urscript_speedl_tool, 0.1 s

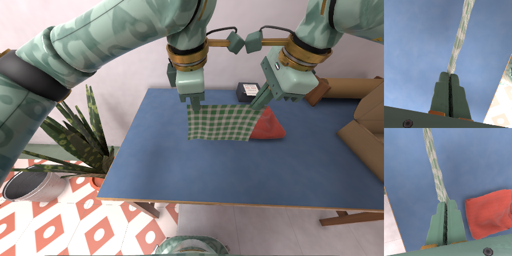R 171 211 268, -13 97 20, 1 -20 98, 2. L 10 212 268, 12 97 19, 0 19 -98, 2. Base. Head 0 49. Camera 1292, 0 75 66, 100 0 0

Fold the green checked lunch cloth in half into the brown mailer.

speedl(in_tool([-0.033, -0.003, -0.009, -0.04, 0.00, 0.00]), a=5) # right
rq_move(255) # right
speedl(in_tool([0.035, 0.003, 0.000, 0.04, -0.01, 0.01]), a=5) # left
rq_move(253) # left
set_base([0.000, 0.000, 0.00])
set_head([0.00, 0.00])
